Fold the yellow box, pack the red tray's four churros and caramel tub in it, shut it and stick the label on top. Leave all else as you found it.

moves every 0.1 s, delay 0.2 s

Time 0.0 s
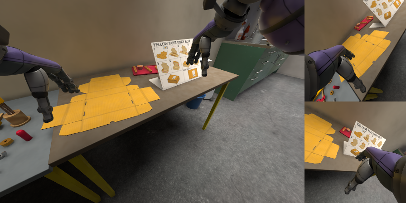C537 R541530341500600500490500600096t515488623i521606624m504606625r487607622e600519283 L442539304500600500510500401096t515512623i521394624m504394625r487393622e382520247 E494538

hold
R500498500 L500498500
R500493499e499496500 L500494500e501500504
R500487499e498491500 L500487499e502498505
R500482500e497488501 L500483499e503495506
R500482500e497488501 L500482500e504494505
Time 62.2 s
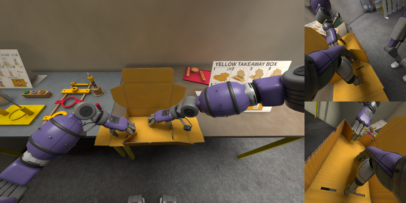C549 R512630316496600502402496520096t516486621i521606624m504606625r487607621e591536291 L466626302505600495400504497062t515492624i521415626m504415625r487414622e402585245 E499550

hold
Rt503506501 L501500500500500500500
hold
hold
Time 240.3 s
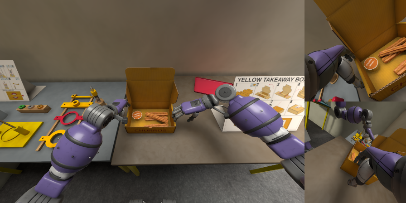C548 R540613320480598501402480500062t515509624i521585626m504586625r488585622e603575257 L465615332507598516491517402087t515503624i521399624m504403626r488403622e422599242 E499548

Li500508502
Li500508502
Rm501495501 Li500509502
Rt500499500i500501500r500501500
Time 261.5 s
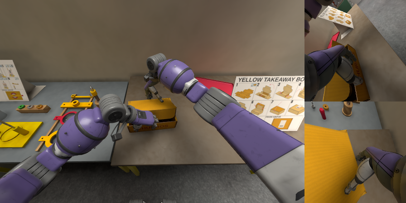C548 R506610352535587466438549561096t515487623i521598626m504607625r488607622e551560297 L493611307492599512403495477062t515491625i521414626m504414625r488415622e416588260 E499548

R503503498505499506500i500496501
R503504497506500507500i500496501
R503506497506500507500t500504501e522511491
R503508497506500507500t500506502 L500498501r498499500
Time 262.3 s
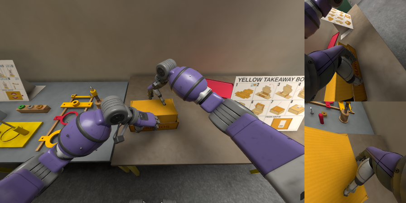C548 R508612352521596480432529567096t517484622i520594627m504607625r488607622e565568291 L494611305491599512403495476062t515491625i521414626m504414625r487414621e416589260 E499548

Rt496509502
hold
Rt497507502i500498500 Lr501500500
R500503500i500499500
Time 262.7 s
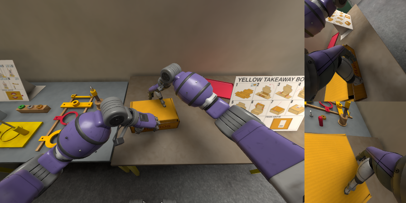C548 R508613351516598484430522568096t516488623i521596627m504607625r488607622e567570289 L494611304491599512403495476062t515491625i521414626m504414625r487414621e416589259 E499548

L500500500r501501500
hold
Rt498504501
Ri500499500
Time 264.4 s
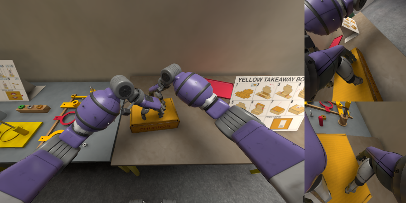C548 R508613351516597484430522568096t515489622i521596626m504607625r488607622e567570289 L502606320500600500402500480062t515491625i521414626m504414625r488414621e427586272 E499548

Rt500498500i500499500 L500513500e503506493
Rt500497500i500502499 L500507500
Rt500497500
Rt500498500i500501500
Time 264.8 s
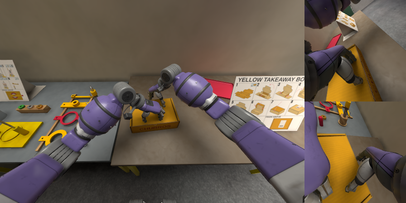C548 R508614351516598484430522568095t515491623i521596627m504607625r488607622e567570289 L502612320500600501402500480062t515492625i521414626m504415625r488414621e428588270 E499548

Ri500504499
Ri500507499
Ri500507498
R500499500 Li500501500
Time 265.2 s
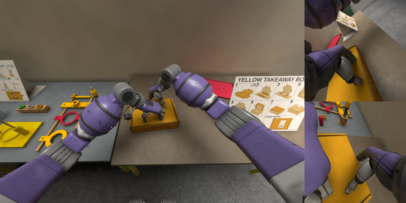C548 R508614351516597484430522568096t515488623i521599626m504607625r488607622e567571289 L502612320500600501402500480062t515492625i521414626m504415625r488414621e428588270 E499548

R500498500 Lm500499501
Ri500501500
hold
hold
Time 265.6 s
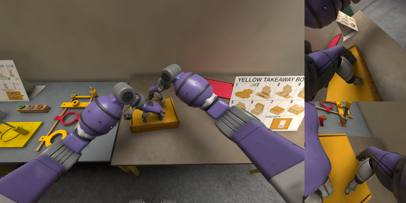C548 R508613351516597484430522568096t515488623i521605624m504607625r488607622e567570289 L502612320500600501402500480062t515492625i521415626m504415625r488414621e428588270 E499548

R500498501m500499500r500499500 Lm500499501r500501500
R500487503t500506501i500494501m500493500r500494500 Lt500494500i500506500m500506501r500506500
R501474504t500511501i500489501m500488500r500488500 Lt500489500i500511500m500512501r500512500
R511470500502499502500t500512501i500488501m500487500r500489500 Lt500489500i500512500m500512500r500512500
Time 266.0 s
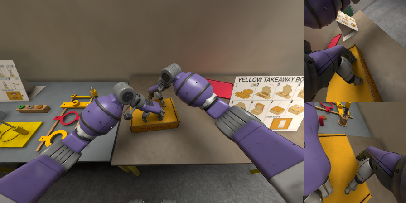C548 R508612351516597484430522568096t515488623i521605624m504606625r488606622e567569290 L502612320500600501402501480062t515492625i521415626m504415625r488415621e428588270 E499548

R524472494504497505500t500513500i500488500m500488500r500489500 L498503499t500490500i500505500m500507500r500505500
R537479487506496507500t500513500i500488500m500488500r500489500 L499492499t500497500i500504500m500506500r500503500
R546484482507496508500t500512500i500489500m500488500r500489500 L499479499499499500500t500496500
R549486478508497509500t500513500i500489500m500488500r500489500 L491472498499497500500t500500499m500501500
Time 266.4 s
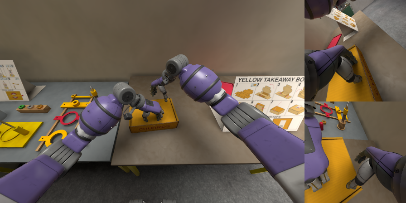C548 R515600350511599489427516567072t515503624i521590626m504590625r488592622e579568286 L502612320500600501402500480042t515482625i521426626m504425625r488426622e428587270 E499548

R550488475508498509500t500511500i500489500m500488500r500488500 L479474496500495500500t501486497i500508498m500504498
R548490471509501509500t500510500i500488500m500488500r500488500 L466481492500493500500t500497500i500500499m500501500
R545492469510504509500t500509500i500495500m500495500r500490500 L456489489500491500500i500498500
R545493466511507509500t500502500i500495500m500495500 L451492488501490498500
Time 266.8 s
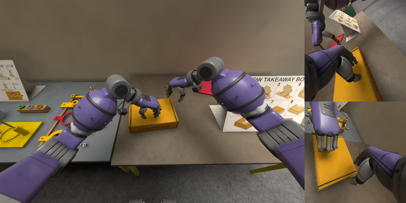C548 R535594341499600503424497565042t515518624i521575626m504575625r488577622e601569266 L496601319500600501403500475029t515475623i521432625m504429625r488428622e421585270 E499548

R543494466511508508500t500503500e548463432 L452494487501491496500m500499500
R535495472509506507500i500496500m500499500e540446445 L461496487502493496500
R527497479507505505500t501511497i500493498m500497499e529433463 L470498490502495496500
R525498483506505504500t500502500i500499500m500499500 L473499491502496495500
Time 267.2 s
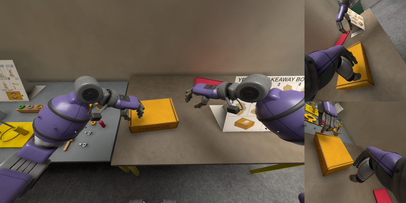C548 R553591327488597520432477569030t515523624i520569626m504569625r488569622e621553239 L475598314504600502408505462034t515477624i521428625m504428625r488428622e404583256 E499548

R522497483506504504500t500499500i501502500m499500500 L474499491503496495500
R521496483506503505500m500501501 L475499491503497495500
R523497484506503505500 L475499491502497495500
R524498484506504505500 L475499491502496495500e488494468
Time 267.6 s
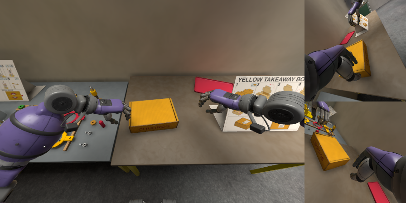C548 R563589319484594531438466571026t515527624i521567625m504568625r488569622e626519233 L464597310511599507411513456035t515478625i521428625m504428625r488428622e395580242 E499548

R527500483506504505500e498484478 L473499489503496495500e491494464
R538502482508506506500 L464499486504495493500e493493453
R549504483510507507500 L454499483505493491500e500497445
R553505486510507507500 L452499482505493490500e509504448
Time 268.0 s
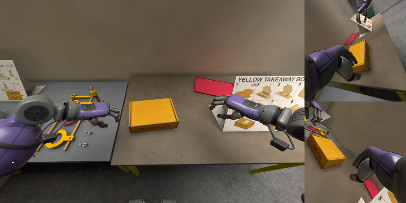C548 R575588312478588541446454570028t515525624i521568625m504568626r488569622e624511223 L452596306519597513415523452035t515478625i521428625m504428625r488428622e390576225 E499548

R554507489509506506500 L459499484504494492500
R553507493509506506500 L478499492502496496500
R553508495509506507500 L494500498
R554509494510506507500
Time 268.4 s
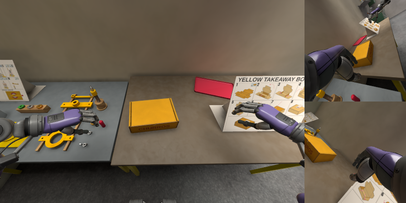C548 R598590307475579556458439567028t515525624i521568625m504568626r488569622e624509222 L434595299530593522424537447035t515478625i521428625m504428625r488428622e394578208 E499548

R553508494510507507500
R554508494510507507500
R553508494509507506500
R552509495509507506500
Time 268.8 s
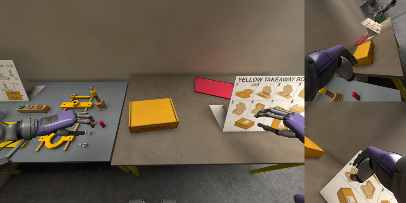C548 R621592304473566570471425560028t515525624i521568625m504568626r488569622e626519224 L434595299530593522425537446035t515478625i521428625m504428625r488428621e394578208 E499548

R544508496508506506500
R523504498
hold
hold
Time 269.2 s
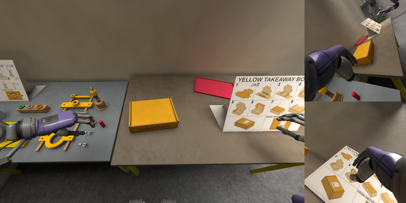C548 R641595301473555579483417552028t515525624i521568625m504568626r488569622e626532228 L434595299530593522424537446035t515478625i521428625m504428625r488428621e394578208 E499548

R500500501
hold
hold
hold
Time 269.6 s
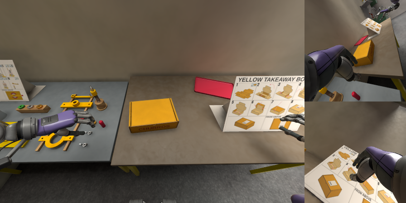C548 R641595302474555579483417552028t515525624i521568625m504568626r488569622e626531228 L434595299530593522424537446035t515478625i521428625m504428625r488428621e394578208 E499548

hold
L501500501
hold
hold
hold
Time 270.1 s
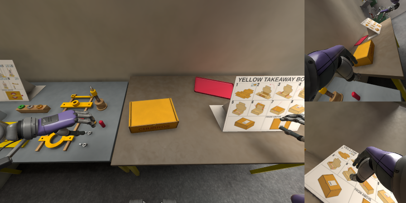C548 R641595302474555579483417552028t515525624i521568625m504568626r488569622e626531228 L434595299530593522424537446035t515478625i521428625m504428625r488428622e394578208 E499548

B500499500
B500498500
B501495500
B501492500
B501489500
B501486499
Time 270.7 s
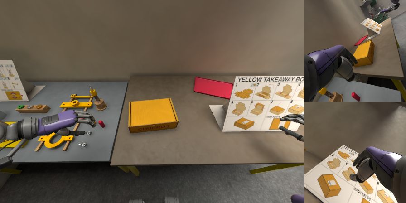C548 R641595302474555579483417552028t515525624i521568625m504568626r488569622e627531228 L434595299530593522424537446035t515478625i521428625m504428625r488428621e395578208 E499548

B501483499
B501480500
B501478500
B501476500
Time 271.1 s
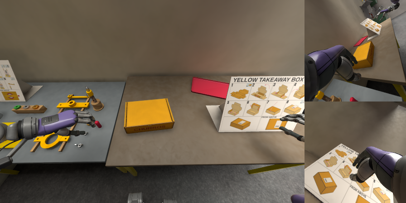C548 R641595302474555579483417552028t515525624i521568625m504568626r488569622e628531228 L434595299530593522424537446035t515478625i521428625m504428625r488428621e395578208 E499548

B502473499
B502471499
B502470499
B502467500
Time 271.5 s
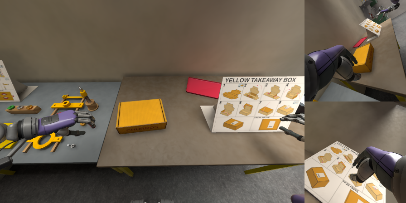C548 R641595302474555579483417552028t515525624i521568625m504568626r488569622e628531228 L434595299530593522424537446035t515478625i521428625m504428625r488428622e396578208 E499548

L500500500 B502466500
B502464499
B503463499
B503463499
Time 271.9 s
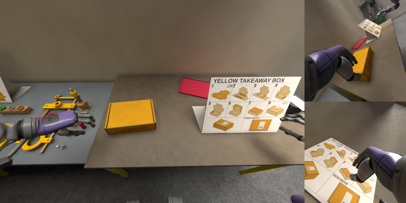C548 R641595302474555579483417552028t515525624i521568625m504568626r488569622e629531228 L434595299530593522424537446035t515478625i521428625m504428625r488428621e396578208 E499548

B503461499
B502461499
B502460500
B503460500
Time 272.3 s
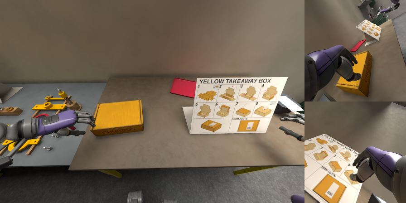C548 R641595302474555579483417552028t515525624i521568625m504568626r488569622e629531228 L434595299530593522424537446035t515478625i521428625m504428625r488428621e396578208 E499548

B503461499
B502461499
B502461499
B503462499
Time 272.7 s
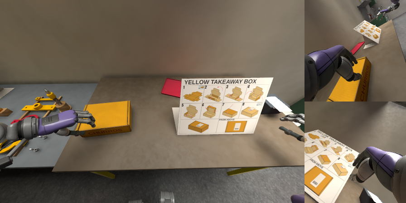C548 R641595302474555579483417553028t515525624i521568625m504568626r488569622e629531228 L434595299530593522424537446035t515478625i521428625m504428625r488428622e396578208 E499548

B503463499
B502464500
B502467500
B502468499
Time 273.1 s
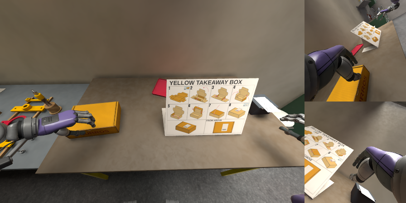C548 R641595302474555579483417553028t515525624i521568625m504568626r488569622e628531228 L434595299530593522424537446035t515478625i521428625m504428625r488428621e396578208 E499548

B502470499
B502471500
B502473500
B502476499
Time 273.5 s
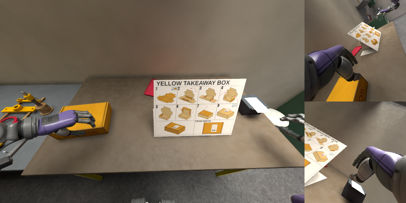C548 R641595302474555579483417552028t515525624i521568625m504568626r488569622e628531228 L434595299530593522424537446035t515478625i521428625m504428625r488428622e396578208 E499548

B501478499
B501481500
B501484500
B501487500
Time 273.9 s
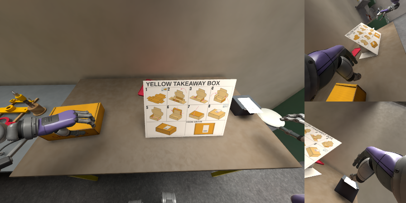C548 R641595302474555579483417552028t515525624i521568625m504568626r488569622e627531228 L434595299530593522424537446035t515478625i521428625m504428625r488428622e395578208 E499548

B501490500
B500492500
B500495500
hold
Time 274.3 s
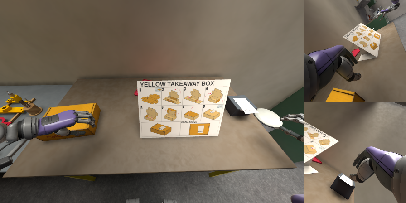C548 R641595302474555579483417552028t515525624i521568625m504568626r488569622e627531228 L434595299530593522424537446035t515478625i521428625m504428625r488428621e394578208 E499548

hold
hold
E492499
E469495
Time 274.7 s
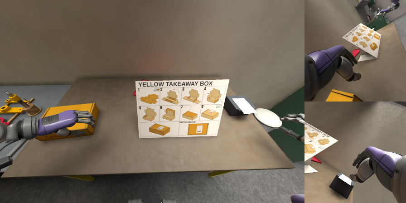C548 R641595302474555579483417552028t515525624i521568625m504568626r488569622e626531228 L434595299530593522424537446035t515478625i521428625m504428625r488428622e394578208 E499548

E437488
E404482
E381478
E374476
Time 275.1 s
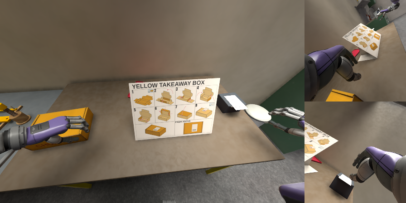C546 R628596323462555574475417549028t515525624i521568625m504568626r488569622e625532247 L424595288527593526434537435035t515478625i521428625m504428625r488428621e399579191 E490547

E384478
E409483
E444490
hold
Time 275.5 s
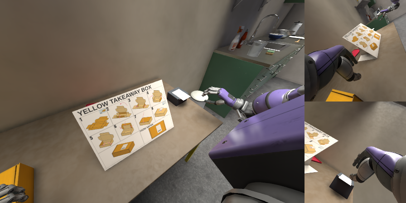C541 R566598373430555545454417530028t515525624i521568625m504568626r488569622e600534306 L406597241510593536475537411035t515478625i521428625m504428625r488428621e431580145 E460541

hold
hold
hold
hold
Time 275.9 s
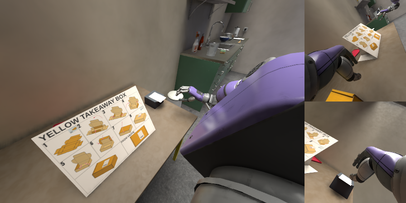C539 R545598381424555535450417524028t515525624i521568625m504568626r488569622e589534319 L405598228505593537488537408035t515478625i521428625m504428625r488428622e444581136 E452540

hold
R492510507
R484520514
R482523516
R482523516
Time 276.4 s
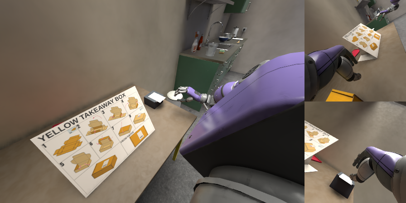C539 R541602384424555535450416523028t515525624i521568625m504568626r488569622e586540320 L405598228505593537488537408035t515478625i521428625m504428625r488428621e444581136 E452540

R481524517
R482522517
R482520516501501500500
R481517514
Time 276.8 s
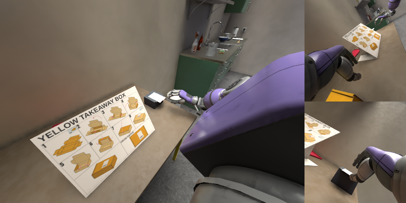C539 R533612391424555535450416523028t515525624i521568625m504568626r488569622e579555322 L405598228505593537488537408035t515478625i521428625m504428625r488428621e444581136 E452540

R481511511
R482504510500500500500
R482500509
R483500508
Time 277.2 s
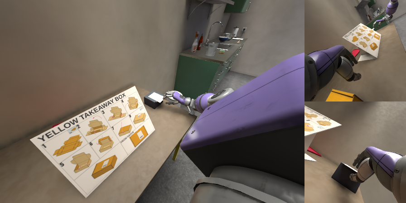C539 R525617396424555535450416523028t515525624i521568625m504568626r488569622e570564323 L405598228505593537488537408035t515478625i521428625m504428625r488428621e444581136 E452540

R490500505
hold
hold
hold
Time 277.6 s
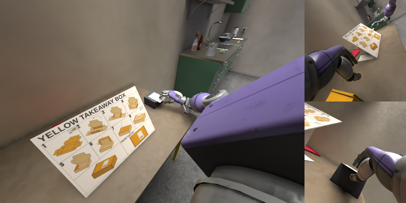C539 R521617399424555535450416523028t515525624i521568625m504568626r488569622e567565324 L405598228505593537488537408035t515478625i521428625m504428625r488428621e444581136 E452540

hold
hold
R501500499
hold
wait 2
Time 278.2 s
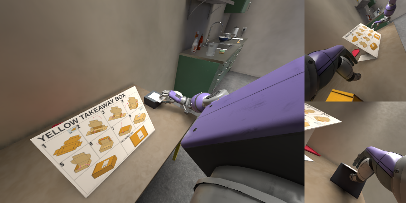C539 R521617398424555535450416523028t515525624i521568625m504568626r488569622e567565324 L405598228505593537488537408035t515478625i521428625m504428625r488428622e444581136 E452540

Rt500504500i500496500m500494499r500494500
hold
Ri500495500m500495500r500494500
Rt500503500i500495500m500496500r500494500
Rt500503500i500495500m500496500r500494500
Ri500495500m500495500r500494500
